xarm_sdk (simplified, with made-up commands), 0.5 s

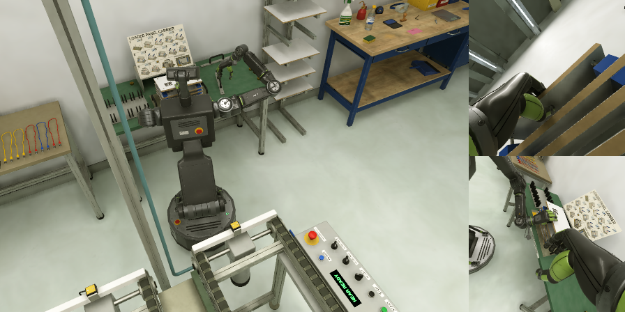R 344 -276 1164, 1 1 -100, 43 90 1, 51, tips 15 14 124, 21 80 126, 4 79 125, -13 80 121, -28 82 109. L 539 11 1016, 96 26 8, 3 19 -98, 10, tips 16 -31 125, 21 -57 126, 4 -55 126, -12 -54 122, -27 -55 109. Base. Camera -1532 12 2442, 67 -12 -73, -19 -98 -1
right.set_servo_cartesian([344.1, -276.3, 1163.5, 179.3, 0.3, 154.4])
right.set_gripper_position(449)
right.move_thumb(15.2, 13.7, 124.4)
right.move_index(21.3, 79.7, 125.7)
right.move_middle(4.0, 79.0, 124.8)
right.move_ring(-12.5, 79.7, 121.4)
right.move_little(-27.6, 81.5, 109.0)
left.set_servo_cartesian([539.0, 10.6, 1016.2, -85.2, 10.1, -73.9])
left.set_gripper_position(89)
left.move_thumb(15.7, -31.1, 124.6)
left.move_index(21.0, -57.0, 126.3)
left.move_middle(3.6, -55.3, 126.0)
left.move_ring(-12.4, -53.9, 122.3)
left.move_little(-26.6, -54.6, 109.4)
base.move(0.0, 0.0, 0.0)

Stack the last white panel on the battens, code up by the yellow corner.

right.set_servo_cartesian([344.4, -276.3, 1163.5, 179.4, 0.3, 154.4])
right.set_gripper_position(451)
right.move_thumb(15.1, 13.9, 124.3)
right.move_little(-27.7, 81.4, 109.0)
left.set_servo_cartesian([539.9, 11.4, 1010.7, -96.3, 10.3, -75.9])
left.set_gripper_position(90)
left.move_thumb(15.1, -29.8, 124.5)
left.move_index(20.9, -62.0, 125.4)
left.move_middle(4.2, -62.4, 125.7)
left.move_ring(-12.4, -62.9, 121.3)
left.move_little(-27.5, -65.0, 109.4)
